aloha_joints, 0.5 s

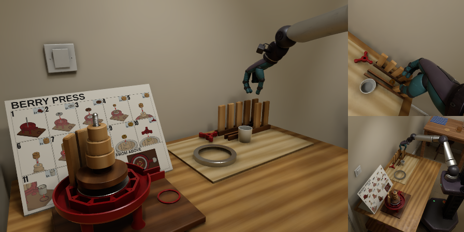R joints 69 64 56 60 -43 40 -10, 609 -433 200, 1 1 -100, 97 -26 1, 26, tips 15 26 124, 24 67 125, 7 67 126, -10 40 66, -21 39 59. Torso joints 695. Base. Camera 187 526 402, 64 -71 -29, -75 -66 -3
[1.199, 1.117, 0.974, 1.045, -0.747, 0.704, -0.180, 0.27, 0.015, 0.026, 0.124, 0.024, 0.067, 0.125, 0.007, 0.067, 0.126, -0.010, 0.040, 0.066, -0.021, 0.039, 0.059, 0.695, 0.000, 0.000, 0.000]

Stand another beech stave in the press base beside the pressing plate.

[1.186, 1.222, 0.967, 0.887, -0.757, 0.731, -0.235, 0.28, 0.015, 0.026, 0.124, 0.024, 0.068, 0.125, 0.007, 0.067, 0.126, -0.010, 0.040, 0.066, -0.021, 0.039, 0.059, 0.695, 0.000, 0.000, 0.000]
